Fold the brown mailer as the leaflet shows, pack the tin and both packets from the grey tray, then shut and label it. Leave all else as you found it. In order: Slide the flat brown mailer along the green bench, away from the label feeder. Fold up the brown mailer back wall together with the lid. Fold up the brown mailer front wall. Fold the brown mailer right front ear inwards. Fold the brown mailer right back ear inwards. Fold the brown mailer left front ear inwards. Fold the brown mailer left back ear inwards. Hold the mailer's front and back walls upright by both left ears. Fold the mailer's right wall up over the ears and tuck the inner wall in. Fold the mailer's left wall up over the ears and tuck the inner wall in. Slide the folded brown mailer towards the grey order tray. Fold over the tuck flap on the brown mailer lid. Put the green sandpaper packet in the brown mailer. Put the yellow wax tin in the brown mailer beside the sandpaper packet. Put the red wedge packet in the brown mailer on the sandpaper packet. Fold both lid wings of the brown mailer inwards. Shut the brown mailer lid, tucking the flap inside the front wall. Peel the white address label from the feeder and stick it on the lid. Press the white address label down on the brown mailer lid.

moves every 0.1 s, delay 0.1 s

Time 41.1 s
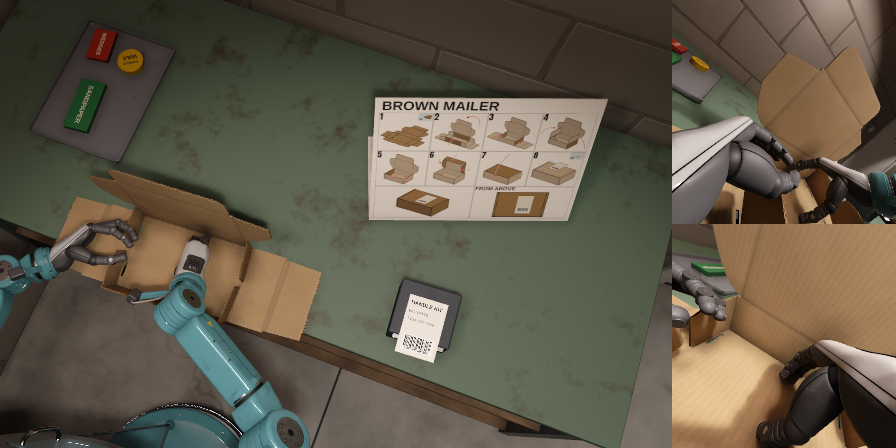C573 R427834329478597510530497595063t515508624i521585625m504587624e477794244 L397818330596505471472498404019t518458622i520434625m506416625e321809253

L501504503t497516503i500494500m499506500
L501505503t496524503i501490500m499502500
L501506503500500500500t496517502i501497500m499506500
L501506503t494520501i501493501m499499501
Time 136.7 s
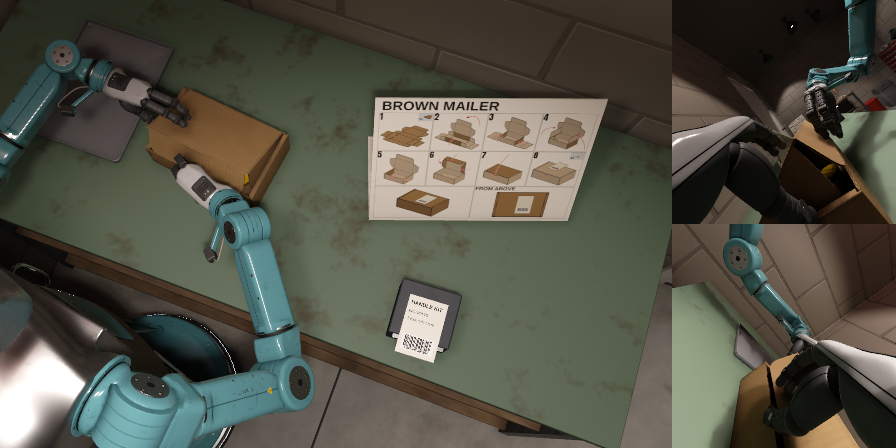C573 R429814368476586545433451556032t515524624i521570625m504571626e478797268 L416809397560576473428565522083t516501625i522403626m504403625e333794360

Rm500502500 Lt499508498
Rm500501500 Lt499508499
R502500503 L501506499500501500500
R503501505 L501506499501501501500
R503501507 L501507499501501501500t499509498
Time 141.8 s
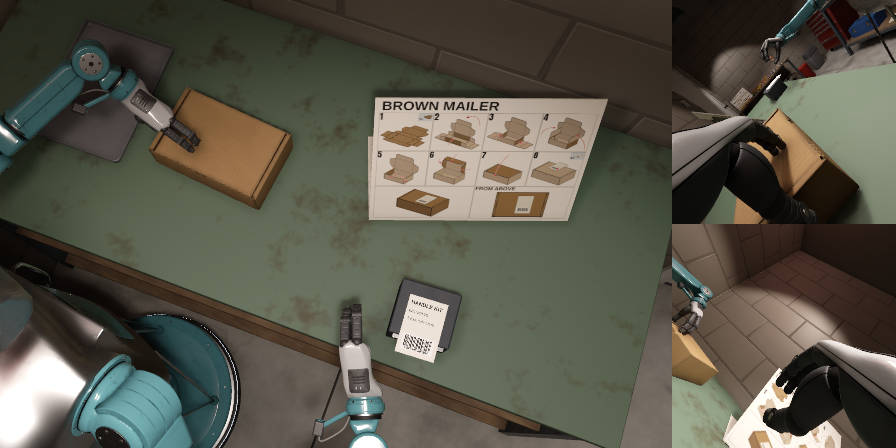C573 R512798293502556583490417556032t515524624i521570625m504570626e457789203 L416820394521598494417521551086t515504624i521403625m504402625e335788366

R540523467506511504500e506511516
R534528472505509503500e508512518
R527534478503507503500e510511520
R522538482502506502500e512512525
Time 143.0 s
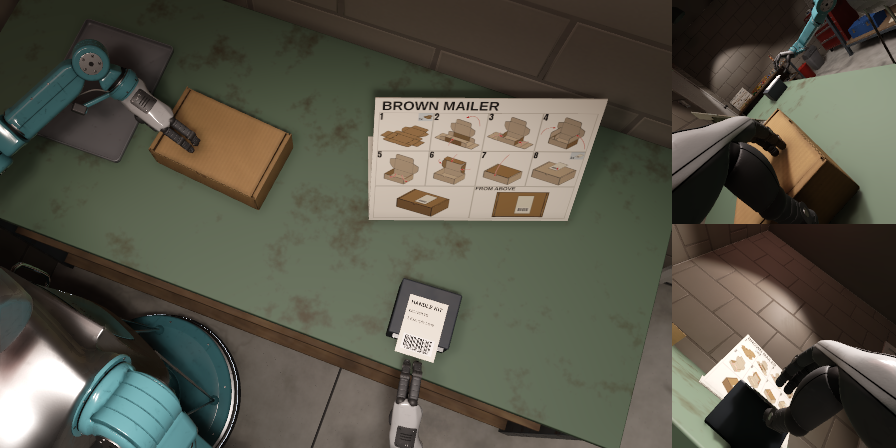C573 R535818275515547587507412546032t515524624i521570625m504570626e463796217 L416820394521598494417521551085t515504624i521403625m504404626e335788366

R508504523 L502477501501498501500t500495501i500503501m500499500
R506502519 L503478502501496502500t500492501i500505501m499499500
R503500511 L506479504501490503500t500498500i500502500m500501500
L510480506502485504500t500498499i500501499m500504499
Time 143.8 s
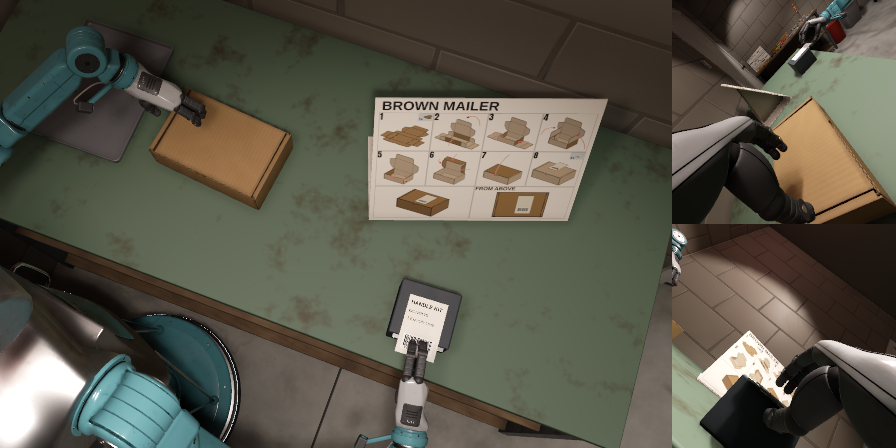C573 R538819284515547587507412546032t515524624i521570625m504570626e466798223 L422804399508599506402507517071t515496624i521409626m504411625e337784369

Rt500505500i500496500m500494500 L511492508503481504500t499500500i500499500m500501500
Ri500496500 L504497503501493501500t500496500i500502500m500502500
Rt500505500i500496500m500494500 Lt500499500m499500500
Rt500504500i500496500m500494500 Lt500499500m499500500
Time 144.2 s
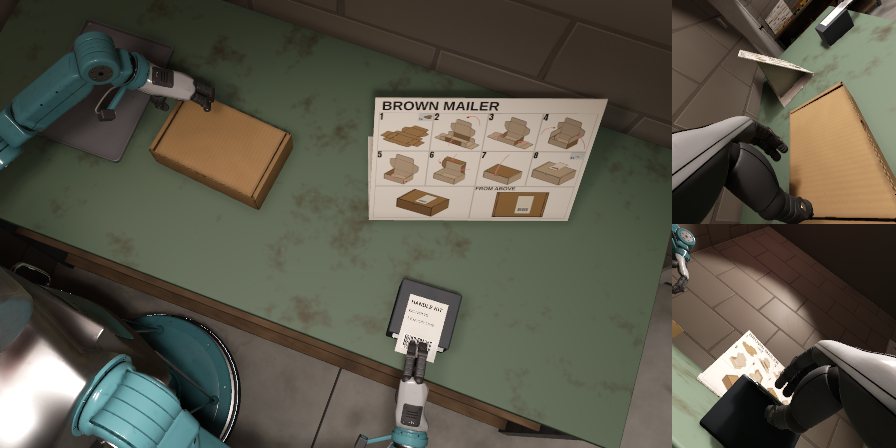C573 R538819284515547587507412546022t515528624i521566625m504565626e466798223 L425801402501600510400502494065t515493624i521412626m504414625e342782370

Rt500504500i500496500m500494500 Lm500499500
Rt500504500i500496500m500494499
Rt500504500i500496500m500494499
Rt500504500i500495500m500494500
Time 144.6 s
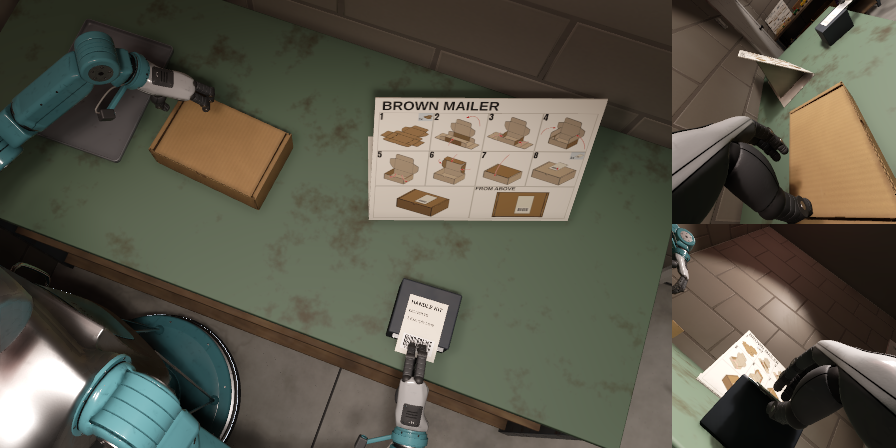C573 R538819284515547587507412546012t515533624i521561625m504557625e466798223 L425801402501600510400502495064t515492624i521414625m504413625e342782370

Rt500504500i500495500m500495500
Rt500505500i500495500m500496500
Rt500505500i500495500m500499500
Rt500505500i500495500
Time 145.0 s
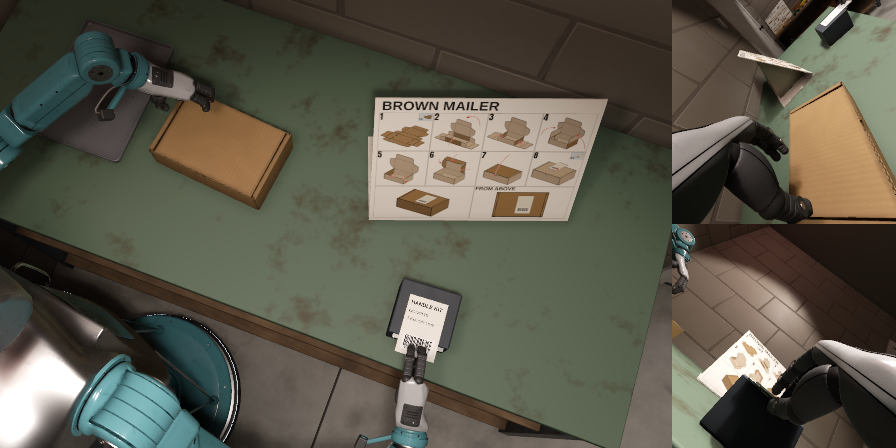C573 R538819284515547587507412546003t515536625i521555625m504553626e466798223 L425801402501600510400502495064t515492624i521414625m504413625e342782370

Ri500496500
Rt500505498i500498499m501496498
Rt501509497i500496498m501495498
R500499501
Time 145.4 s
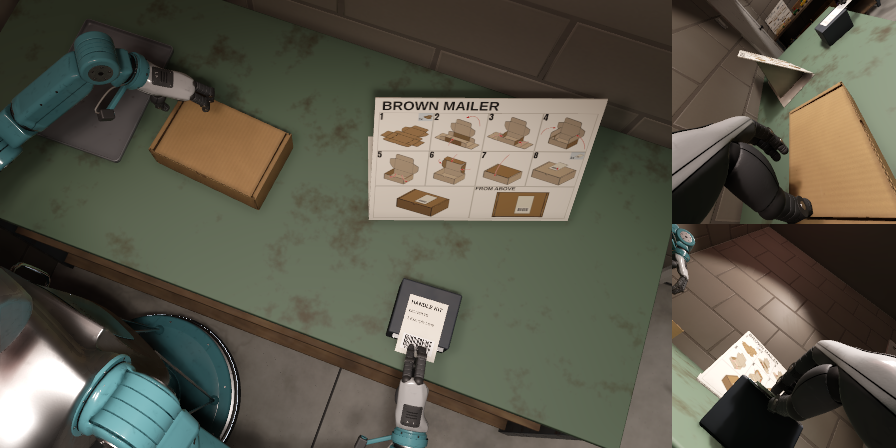C573 R538819284515546587507411546000t515538625i521553626m504553626e466798223 L425801402501600510400502495064t515492624i521414625m504413625e342782370

R500493501i500496498
R500486501
R500480500
R499475499i499495498m500495498
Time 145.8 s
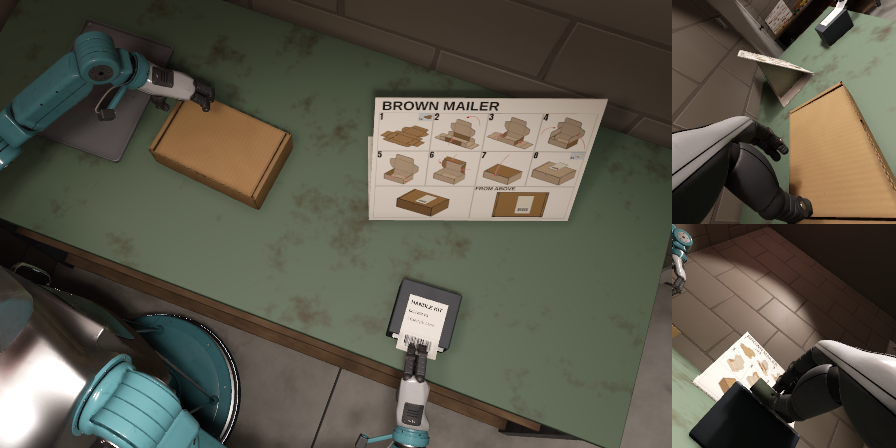C573 R538815284515547587507412546000t515540624i521553625m504552626e466798222 L425801402501600510400502495064t515492624i521414625m504413625e342782370

R500470498e498493485
R500470499m500496498
R500481500500499500500
R500493500
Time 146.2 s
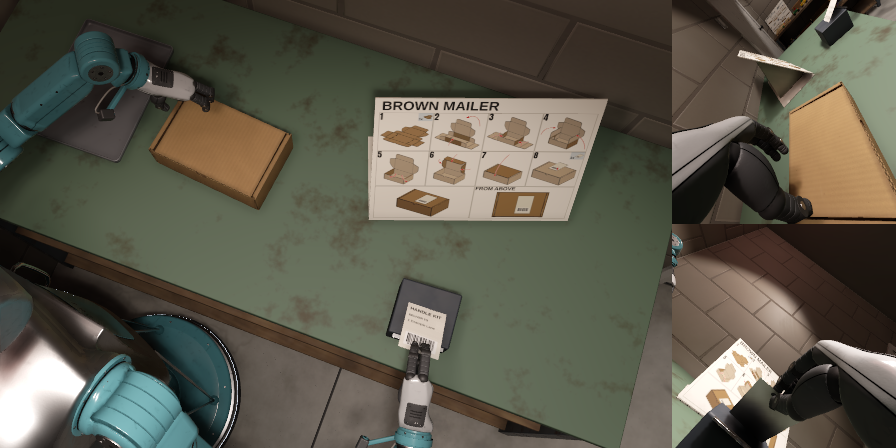C573 R538803284515547587507412546000t515540624i521553625m504551625e464795216 L425801402501600510400502495064t515492624i521414625m504413625e342782370

R500499500
hold
hold
R500493500
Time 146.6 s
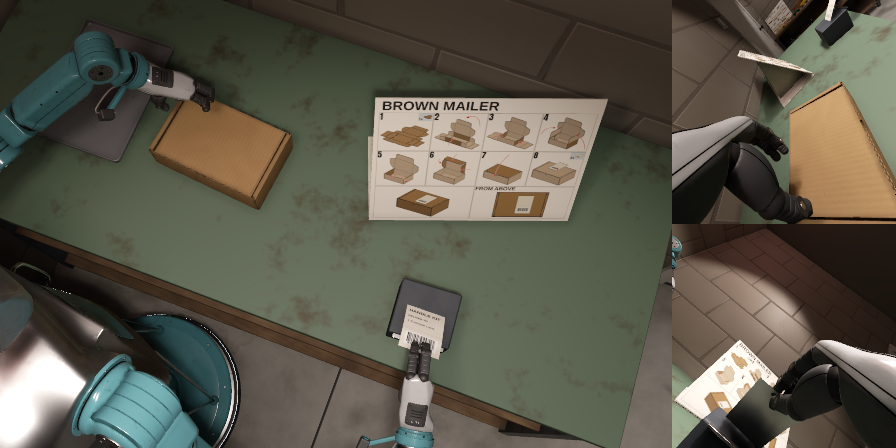C573 R538802284514547587507412546000t515540624i521553625m504551625e465795216 L425801402501600510400502495064t515492624i521414625m504413625e342782370

R500481500
R495479506
R486486514500501500500
R476493525
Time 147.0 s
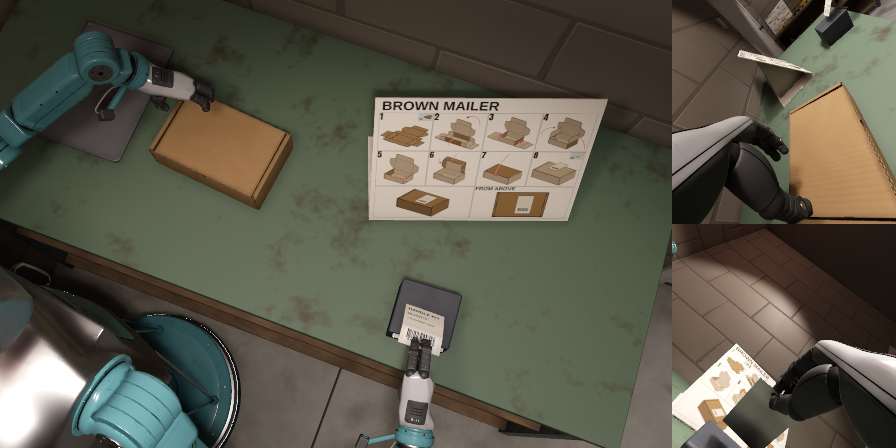C573 R537796286515547587507412546000t515540624i521553625m504551625e464794214 L425801402501600510400502495064t515492624i521414625m504413625e342782370

R466495535499502500500e476508497
R459497543499502501500e474507497
R455498547499502501500e475508499
R455499547500502500500e480507501
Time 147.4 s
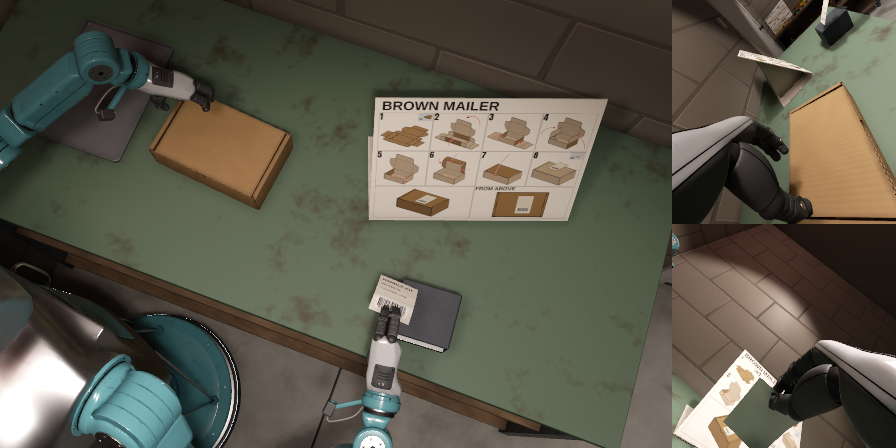C573 R522794301517548586509413547000t516540624i521552625m504550625e455797213 L425801402501600510400502495064t515492624i521414625m504413625e342782370

R457499544500502500500e485505502
R459499542499502500500e491503502
R459500542499502500500e500501501
R460500542
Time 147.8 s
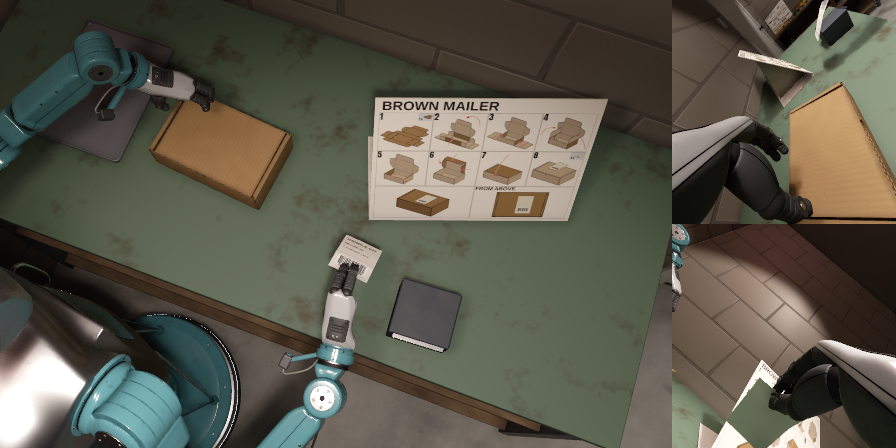C573 R504794320520549585511413548000t516540624i521552625m504550625e448799213 L425801402501600510400502495064t515492624i521414625m504413625e342782370

R461500541499501500500
R460497541500502500500e561475498
R456498543500502500500e568476515
R455503544498503501500e547495537
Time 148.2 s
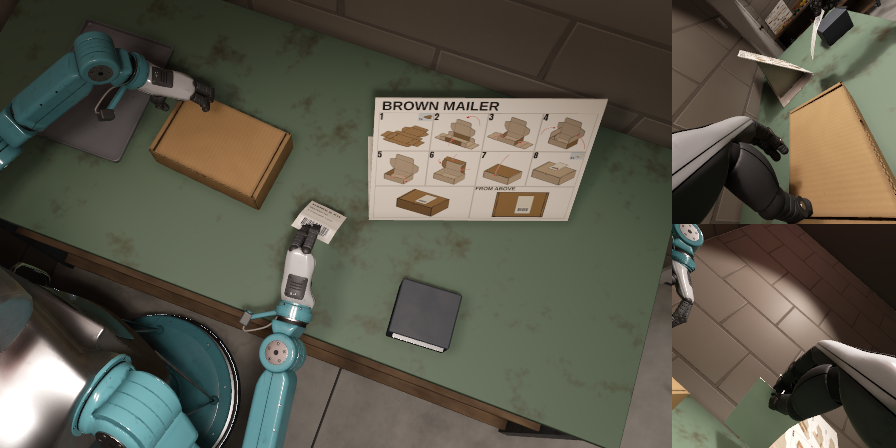C573 R487793337522549584512413548000t516540624i521552625m504550625e462794213 L425801402501600510400502495064t515492624i521414625m504413625e342782370

R454503546e519516550
R453502547498502500500e498527556
R454501546498502500500e484529557
R456500544t499507497m500498499e476526555
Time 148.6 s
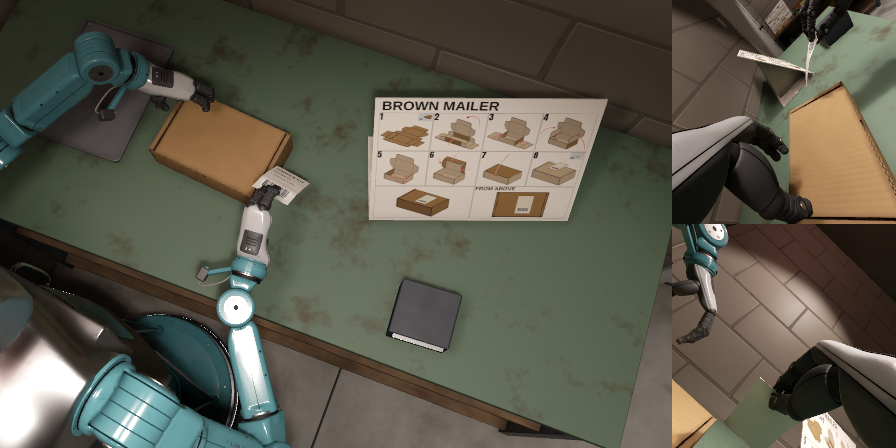C573 R468794356525551582515414549000t516540624i521552625m504550625e472798232 L425801402501600510400502495064t515492624i521414625m504413625e342782370

R458500542499501500500
R462500539499501500500
R467500534499501501500
R472500530500501501500
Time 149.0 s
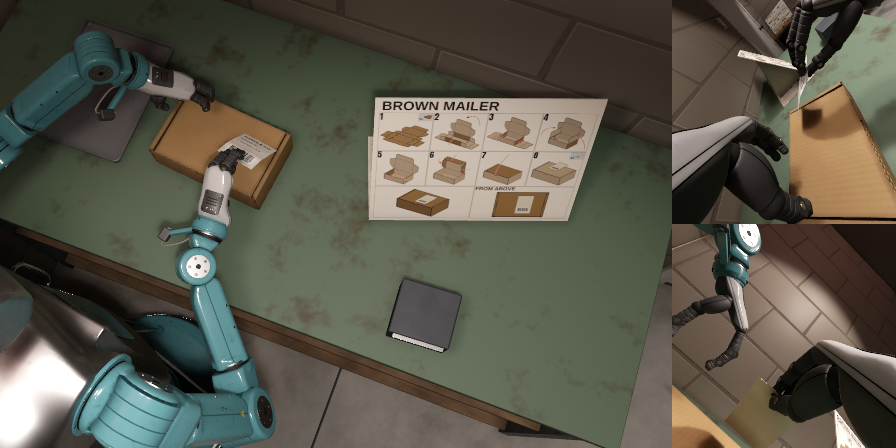C573 R451794373527552581516415550000t516540624i521552625m504551625e461808254 L425801402501600510400502495064t515492624i521414625m504413625e342782370

R478500525500501500500
R484501520e490499523
R491502514e499497516
R497506509e503497509
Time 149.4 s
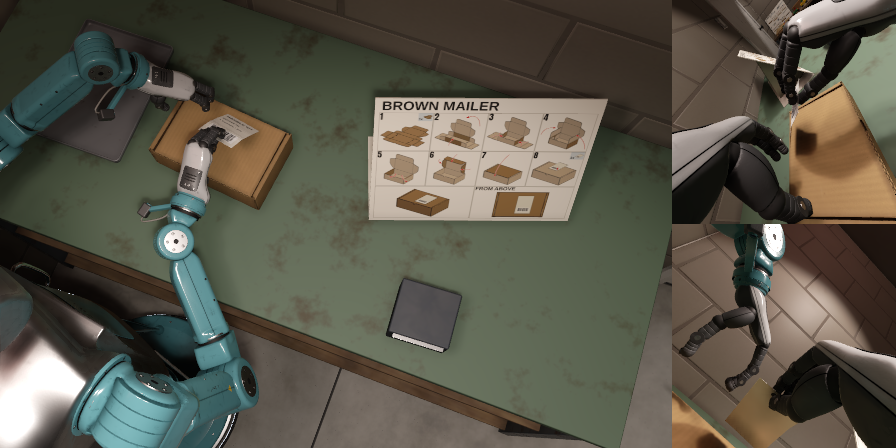C573 R442794383528553580517415550000t516540624i521552625m504551625e453809266 L425801402501600510400502495064t515492624i521414625m504413625e342782370

R500516505e501499502
R501523502
R499525497
R497522493
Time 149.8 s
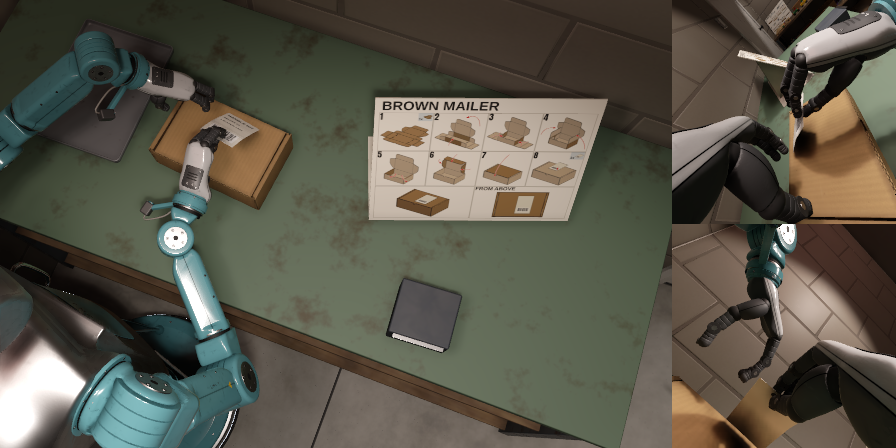C573 R442801385528553580517415550000t516540624i521552625m504551625e453809268 L425801402501600510400502495064t515492624i521414625m504413625e342782370

R496520490
R495520489
R495521490
R496519493
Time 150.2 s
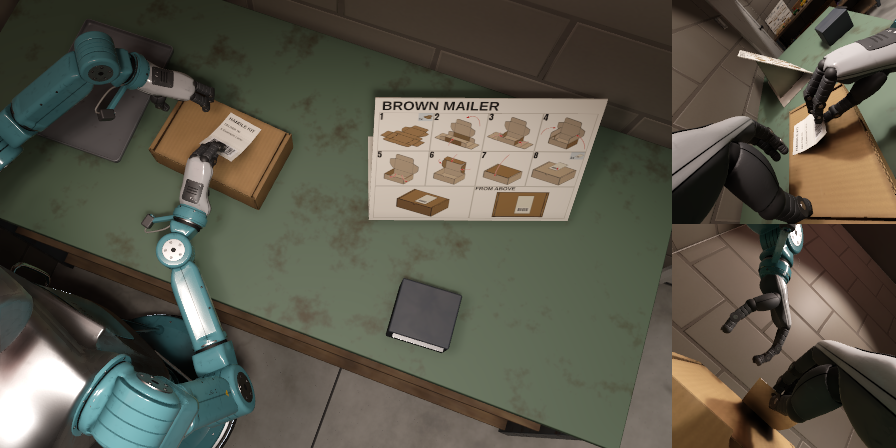C573 R440810381528553580517415550000t516540624i521552625m504551625e452810263 L425801402501600510400502495064t515492624i521414625m504413625e342782370

R498512497
R500504499
hold
hold
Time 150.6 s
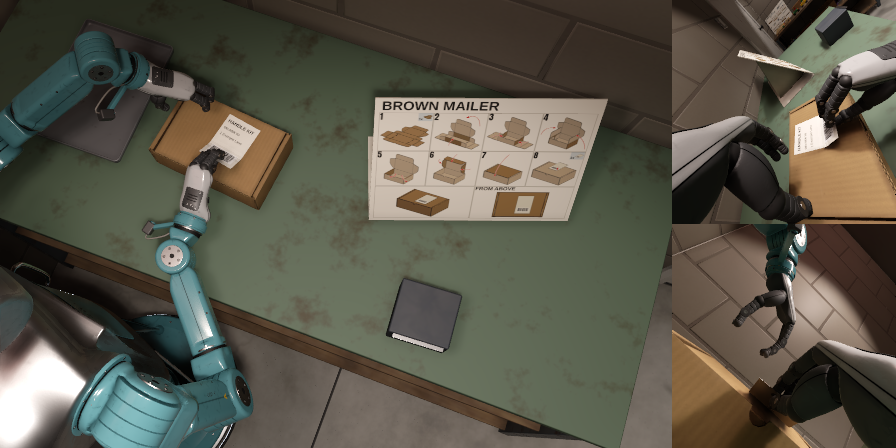C573 R439814380528553580517415550000t516540624i521552625m504551625e451810261 L425801402501600510400502495064t515492624i521414625m504413625e342782370

L502500499
L505501499t500496500i500502500m500502500
L507502499500499499500t500498500
L508502498t500495500i500505500m500505500
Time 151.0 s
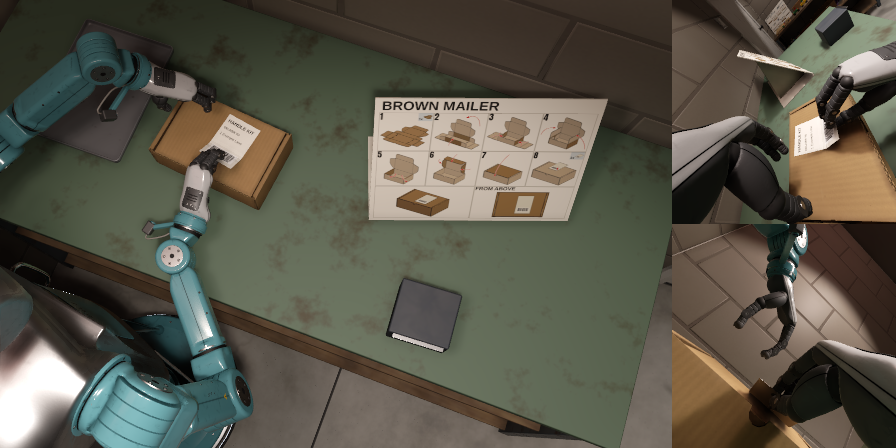C573 R439814380528553580517415550000t516540624i521552625m504551625e451810261 L427801402501600510400502495062t515491624i521414625m504414625e343782370

L509503497499500499500t500496500i500505500m500505500
L510503497t500496500i500505500m500505500
L511504497t500496500i500505500m500505500e506497501
L512504497t500496500i500505500m500505500e505496502
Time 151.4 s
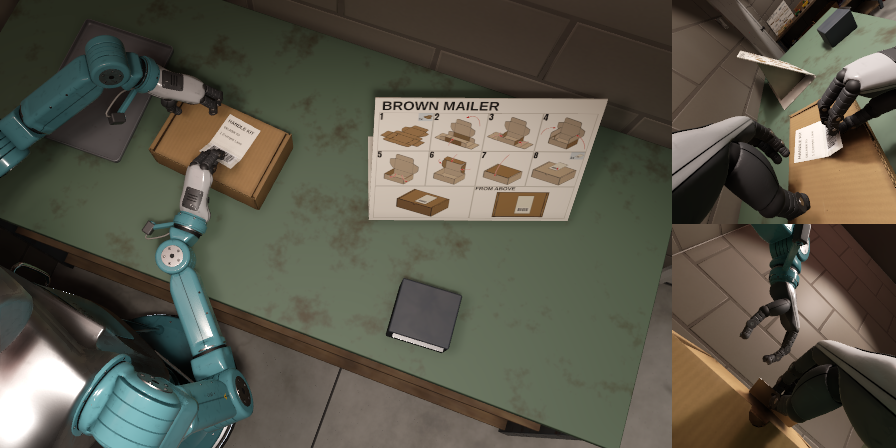C573 R439814380528553580517415550000t516540624i521552625m504551625e451810261 L431803401502600509400503494052t515487624i521420625m504420625e345782369

L512505497500499499500t500496500i500505500m500505500e506497500
L513505496t500496500i500505500m500505500
L513507496t500496500i500505500m500505500
L514507496t500496500i500506500m500505500
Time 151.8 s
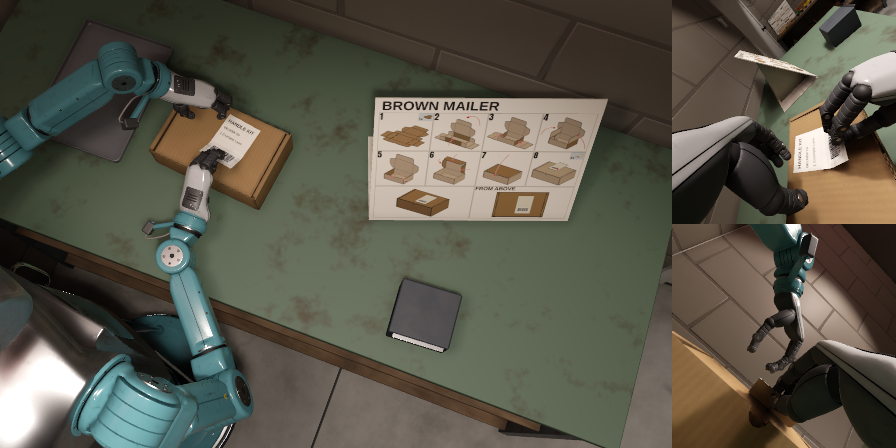C573 R439814380528553580517415550000t516540624i521552625m504551625e451810261 L437805399503600509400504493040t515482624i521427626m504427625e349781368

L514508496t500496500m500505500
L515509494t500496500i500504500m500504500
L517512493t500496500
L518515492t500499500
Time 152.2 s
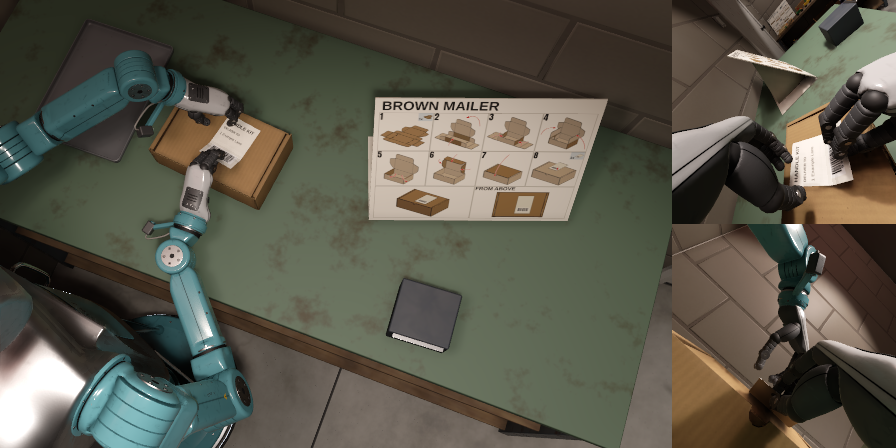C573 R439814380528553580517415550000t516540624i521552625m504551625e451810261 L442809397503600509400504493032t515478625i521432626m504431625e353781367

L515519493t500495499i500504499m500502499
L510520495t500499500i500501500m500501500
L504518498t500498500i500499500m500500501
Rt499505498i500497499m500498499 L501515499m500499500
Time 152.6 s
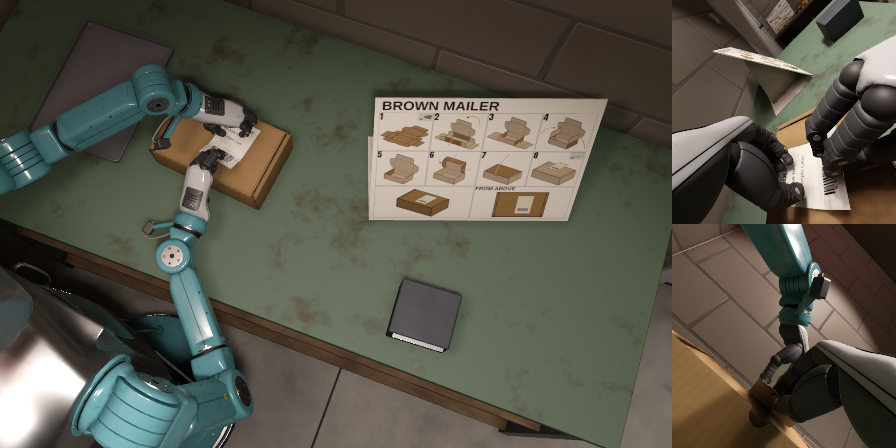C573 R440814380528553580517415550000t515540624i521552625m504551625e451810261 L448816395503600509400504493027t516475624i521434625m504433625e357782364

Rt500502500i500499500m500499500 L499512500t499499500
Rt501500500i500501500m500501500 Lt500498500
Rt500499500i500501500m500502500 L499512501499500500500
Rt500499500i500502500m500503500
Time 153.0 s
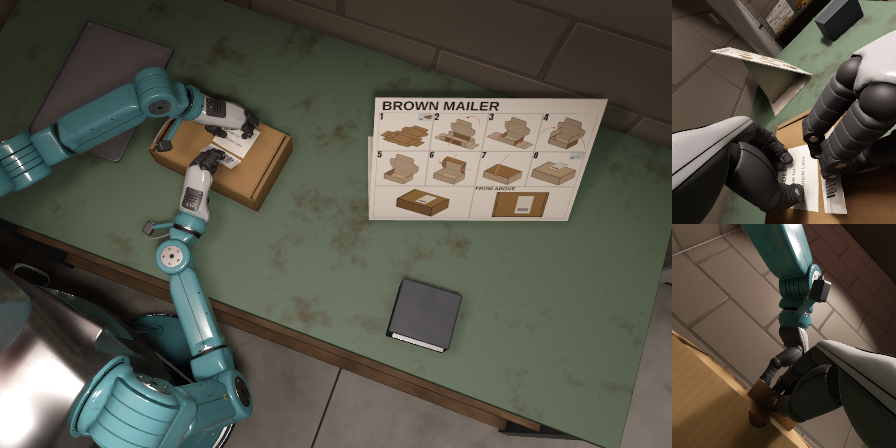C573 R439814379528553580517415550000t515538625i521553625m504551625e451810261 L448816394503600509400504493029t515476624i521432625m504432625e358782363

Rt500498499i500503500m500503500 Lt500497500
Rt500495499i500506500m500508500
Rt500492499i500508500m500510500 Lt501498500i500501500
Rt500492499 Lt501495499i500503499m500501500
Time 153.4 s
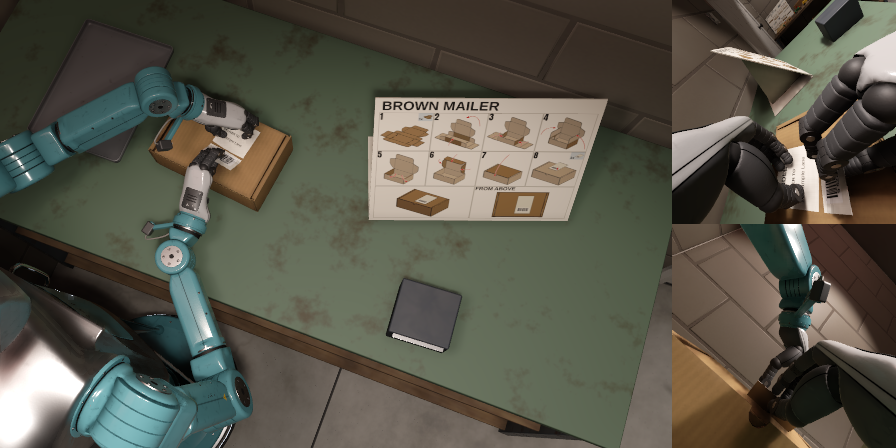C573 R439814379528553580517415550008t515534624i521557625m504557625e451810261 L448816394503600508400503493029t514476624i521432625m504432625e358782363

Rt500493500i500505501 Lt501492499i500505499m500502500
R500500500t499496500
R500500499
R499500497 Lt500499501i500496501m500499501
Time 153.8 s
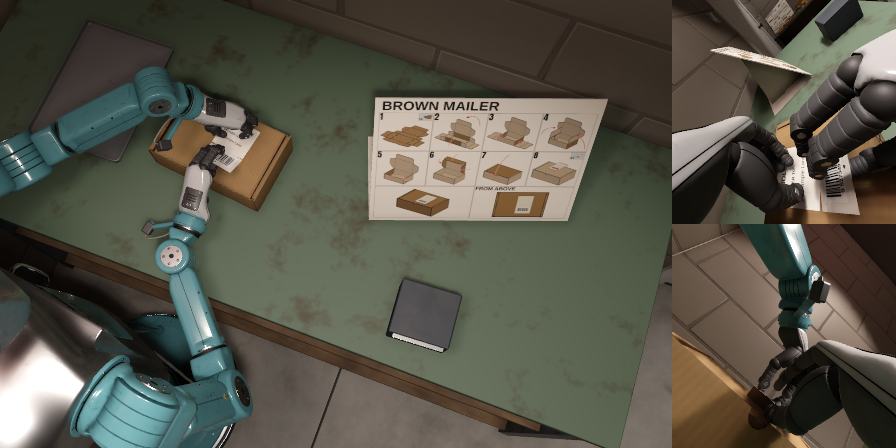C573 R439814380528552580517415550021t516527624i521563626m504563625e451810262 L448816394503600508400503493025t515475624i521437624m504434625e358782363

R498500494
R496500491t499499500 L499512501
R495499489t499500500 Lt500498500m500499500
R494497487 Lt498497500
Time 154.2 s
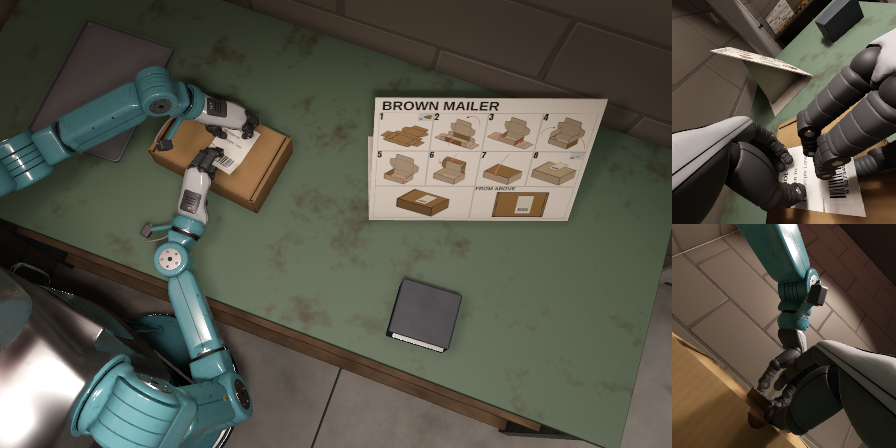C573 R439814378528552580517415549022t515526624i521563626m504563625e451810260 L448816394503600508400503493029t518477625i521433625m504433626e358782363

R493497487t499502500 Lt496496500
R495497491t500503500 Lt493496500
Rt500504500 Lt494498500
R501501502
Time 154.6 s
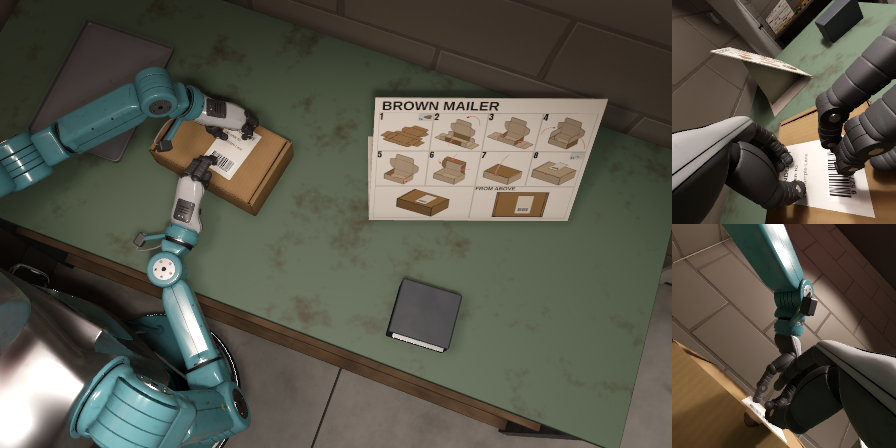C573 R436812373528552580517415550020t515528624i521563626m504563625e450811256 L448816394503600508400503493027t518474624i521433625m504432626e358782363

L501502502500500500500t494498500
Lt493498500
hold
Lt498500500
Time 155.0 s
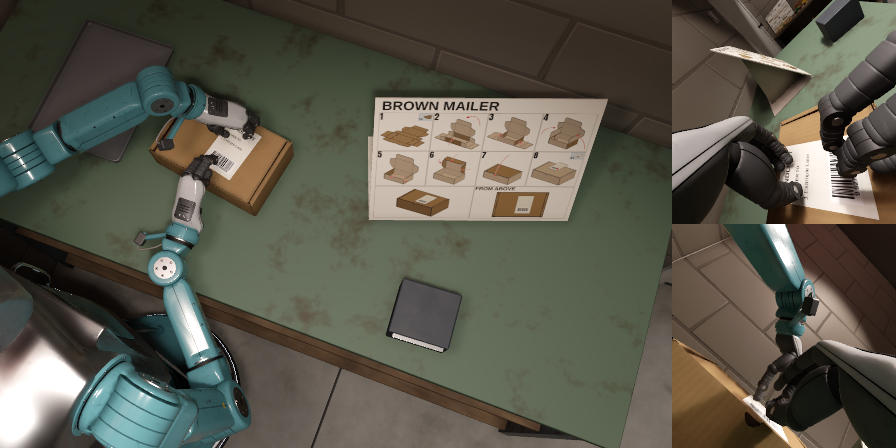C573 R437813374528553580517415550018t515530624i521563626m504563625e450811256 L449816394502600508400503493026t513473625i521433625m504432626e359781363

Lt499501500
R500500500
R499499496 L498507502t500502500
R497498492 L496512503500500499500t501502500
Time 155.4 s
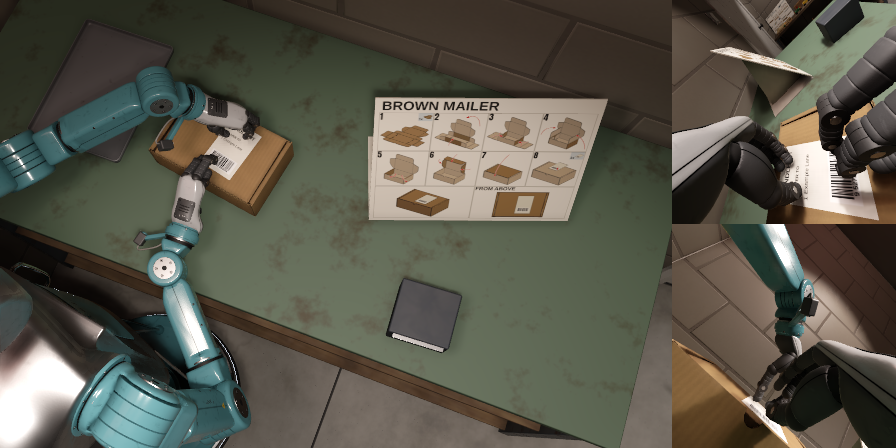C573 R436812373528553580517415550018t515530624i521563626m504563625e450811256 L449816394503600508400504493026t513473624i521433625m504432626e359782363

R497499493 L496513503
L497513502500500500500t501503500
L497513502
Lt501504501
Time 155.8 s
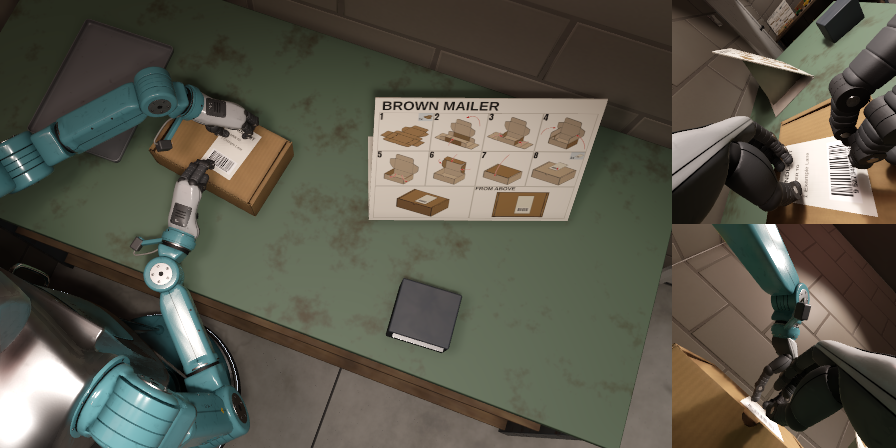C573 R435812371528553580517415550018t515530624i521563626m504563625e450811254 L448816394504600508400505494025t514472623i521433625m504432626e358782363

Lt501505502
hold
Lt502506502i501499500
R501501502
Lt502507502
R501501502
Lt502508502i499500500
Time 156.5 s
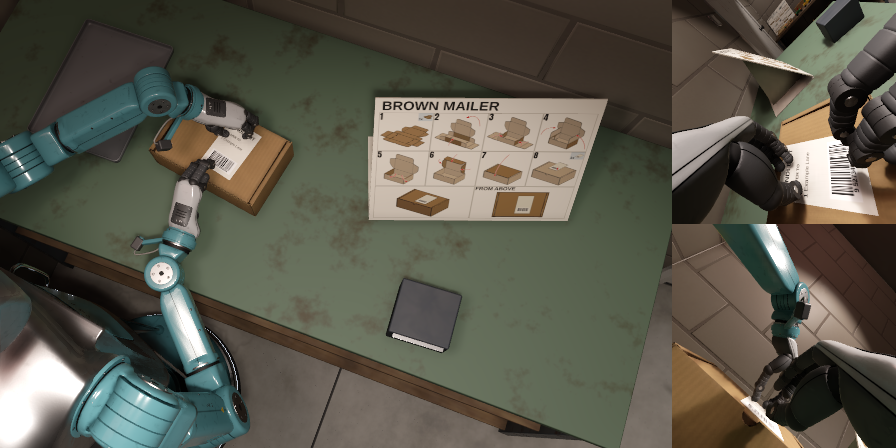C573 R435812371528553580517415550018t515530624i521563626m504563625e450811254 L448816395504600509400505494025t515472624i522432625m504432626e358782363

hold
Lt502509502
R506495496t500497500i500502500m500503500 L498509499500502500500
R515485486 L498500495500504500500t502510502
R523479480t500495500i500505500m500505500 L498495490499504500500
R526478480 L496494485499503499500
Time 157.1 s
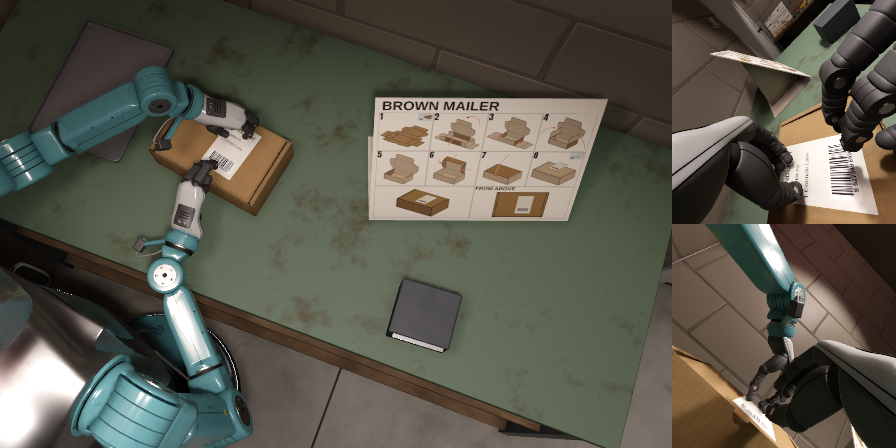C573 R438809369528553580517415550021t515529624i521565626m504565625e452810252 L448816394504600509400504496028t515475625i521432625m504432626e358782364

R528480483t500496500i500505500m500504500 L492494479500502499500t500497500
R529482486t500497500m500503500 L486498474t499494499
R530484488t500496500i500504500m500504500 L486502475t499494499
R532485489t500496500i500504500m500504500 L490507483t499496499
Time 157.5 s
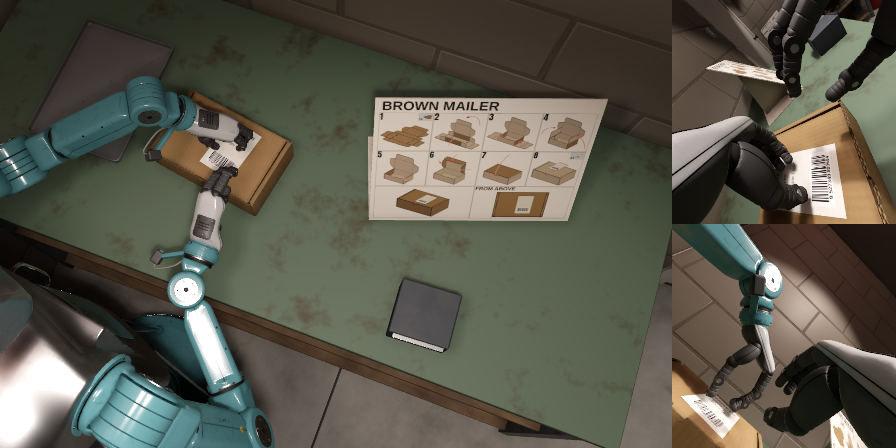C573 R450800361528553580517415550031t515524624i521570626m504570625e462806244 L445814385505600508400505499032t516478625i521432625m504432626e353786362

R534486490t500495500i500504500m500504500 L495509491
R535487491t500495500i500504500m500504500 L498511496
R533489493i500504500m500504500 L499508499
R529492495t501497500 L499505499
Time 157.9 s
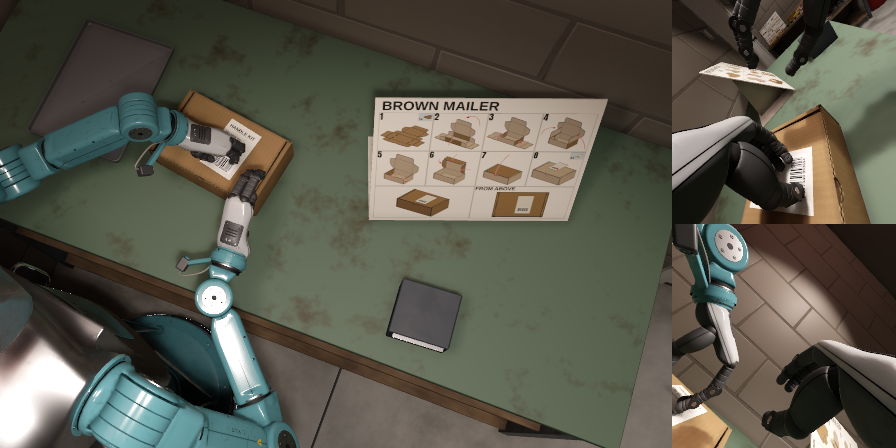C573 R464794357528553580517415550040t515519624i521574626m504574625e474799239 L442817380505600508400505499028t515475624i521432625m504432626e349790360

R520495498m500502500 L500497500
R509498499 L500484499
R502500500t500499500 L497473500t501503500i500498500m500498500
L493471501e495486515
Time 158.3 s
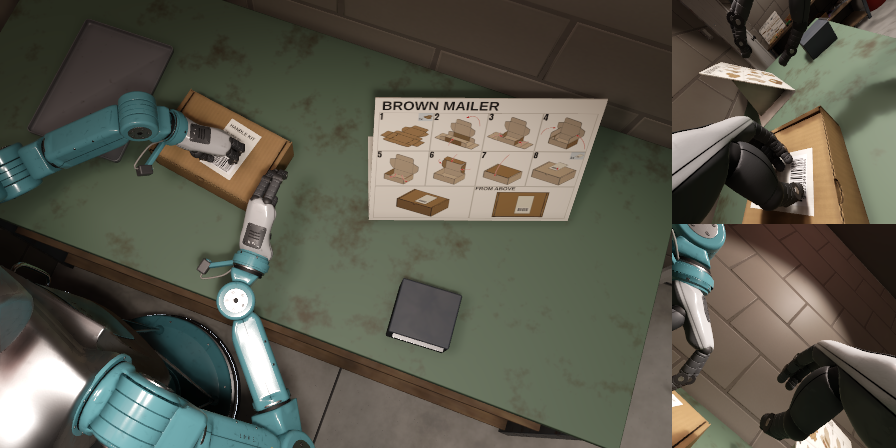C573 R473792356528553580517415550046t515517624i521577626m504577625e480794236 L442814380504600508400504499028t515474624i521432625m504432626e350789361

L485475504t500505500i500496500m500495500e487485518
L475476508
L465477511t500504500i500496500m500495500
L457477513t500503500i500496500
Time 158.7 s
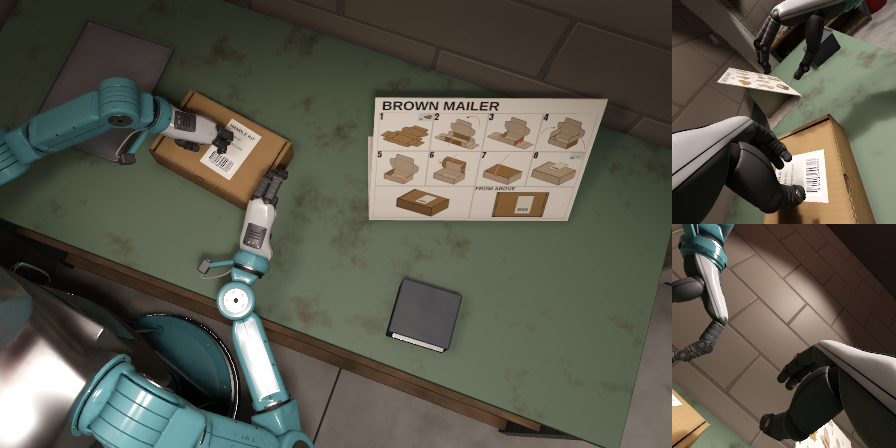C573 R473792356528553580517415550046t515516624i521577626m504578625e480794236 L436803382505600508400505499036t515478624i521428625m504428626e345784367

R500500500 L450479515t500504500i500496500m500496500
L445480517t500504500i500496500
L456484514
L478492507
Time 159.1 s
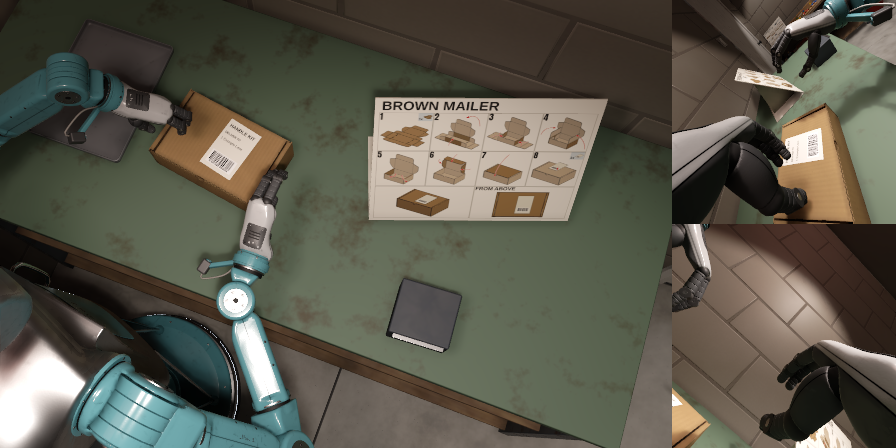C573 R472792356528553580517415550046t515516624i521577626m504578625e480794236 L413793388505600508400505499045t515483624i521423625m504423626e325781371

L495499502
hold
hold
hold
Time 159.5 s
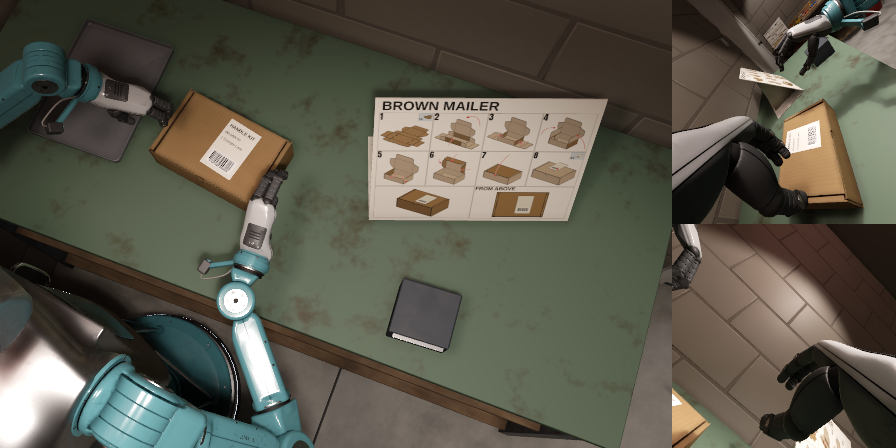C573 R473792355528553580517415550046t515516624i521577626m504578625e480794236 L410792389505600508400505499047t515484624i521422625m504423626e324781372

hold
R500500499
hold
hold
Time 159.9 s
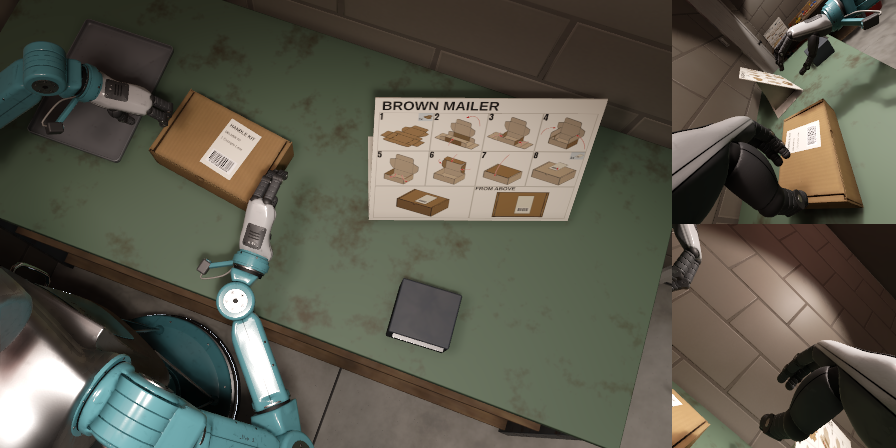C573 R472792355528553580517415550046t515516624i521577626m504578625e480794236 L410792389505600508400505499047t515484624i521422625m504423626e324781372

hold
hold
hold
hold
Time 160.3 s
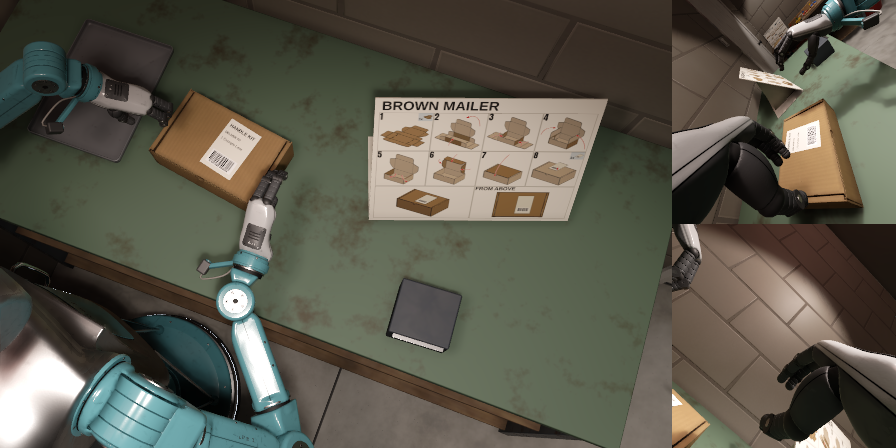C573 R472792355528553580517415550046t515516624i521577626m504578625e480794236 L410792389505600508400505499047t515484624i521422625m504423626e324781372

hold
hold
hold
hold
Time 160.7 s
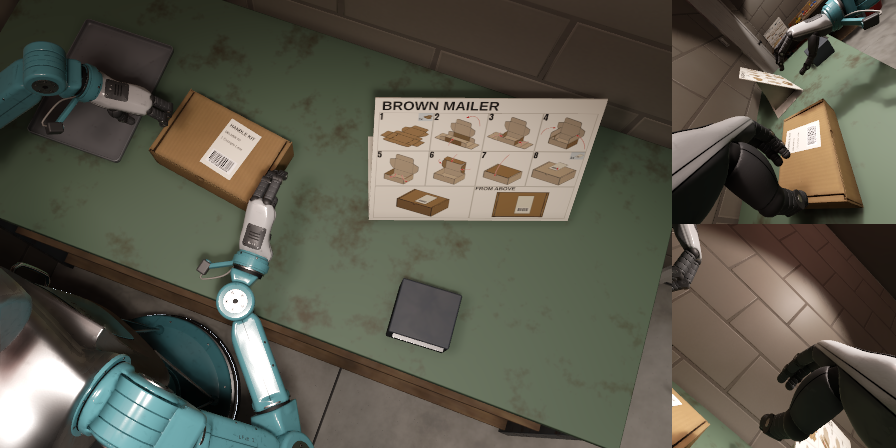C573 R472792355528553580517415550046t515516624i521577626m504578625e480794236 L410792389505600508400505499047t515484624i521422625m504423626e324781372

done
